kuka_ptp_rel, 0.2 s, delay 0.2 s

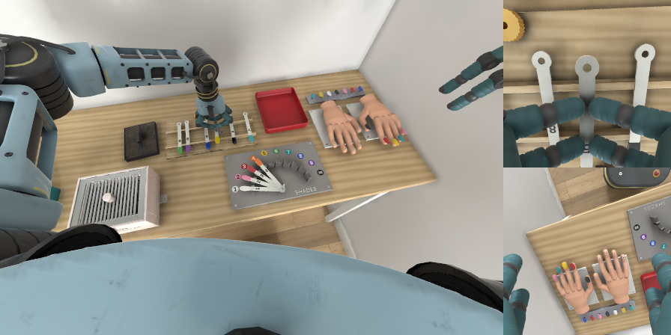R joints 3 132 11 107 -46 89 110, 385 -351 1163, 0 0 -100, 0 100 0, 112, tips 19 -66 131, 19 66 131, -19 66 131, -19 -66 131. L joints 94 33 -115 83 -83 69 -28, 527 175 857, 0 0 -100, 26 -97 0, 2, tips 19 9 109, 19 -10 109, -19 -9 109, -19 9 109. Torso joints 692. Base. Head 6 63. Camera 116 6 1372, 45 5 -89, 11 -99 0

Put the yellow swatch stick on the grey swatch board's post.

L: PTP_REL {A1 0.27, A2 -1.78, A3 1.31, A4 4.44, A5 -1.25, A6 0.66, A7 -14.80}
L: GRIP(0.0)
